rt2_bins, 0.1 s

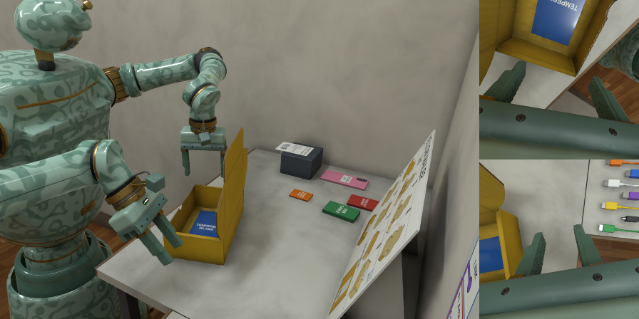R 536 -202 896, 56 4 -83, 10 -99 2, 40. L 483 98 906, -1 3 -100, -98 -22 0, 87. Base. Camera 814 -658 1335, -27 86 -43, 95 30 1

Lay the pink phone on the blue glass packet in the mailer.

0 128 128 128 128 128 128 162 125 150 128 130 128 137 51 128 128 128
